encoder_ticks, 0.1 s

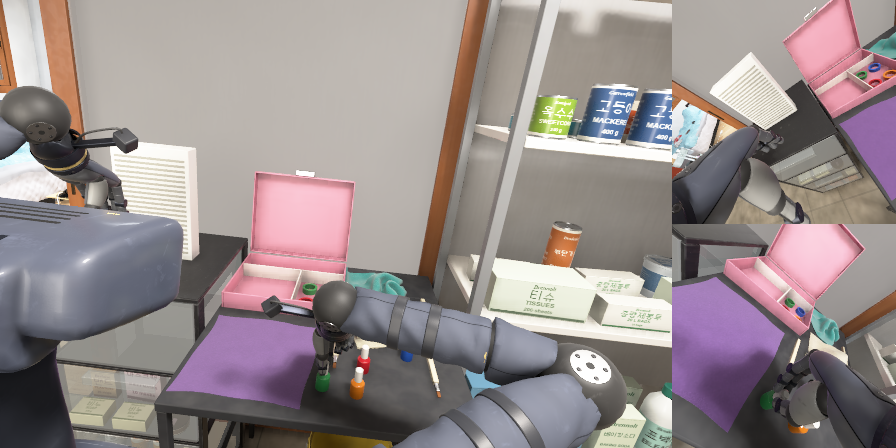R joints 136 68 -117 137 77 -80 77, 426 -250 57, 0 0 -100, 99 -14 0, 6, tips 16 36 124, 23 55 125, 6 60 126, -10 40 62, -21 39 56. L joints 134 38 -86 97 97 -97 59, 482 147 287, 0 0 -100, -100 0 0, 96, tips 15 12 123, 21 -106 124, 4 -106 125, -13 -107 122, -28 -104 102. Torso joints 453. Base. Camera -154 -187 545, 94 -10 -33, -7 -99 9
3595,2820,714,3610,2922,1143,2921,6,16,36,124,23,55,125,6,60,126,-10,40,62,-21,39,56,3575,2485,1066,3149,3148,939,2719,96,15,12,123,21,-106,124,4,-106,125,-13,-107,122,-28,-104,102,453,0,0,2048

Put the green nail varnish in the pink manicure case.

3595,2820,715,3610,2922,1143,2921,0,16,45,122,23,51,124,6,53,123,-10,40,59,-20,39,54,3575,2486,1066,3149,3148,939,2719,96,15,12,123,21,-106,124,4,-106,125,-13,-107,122,-28,-104,102,453,0,0,2048
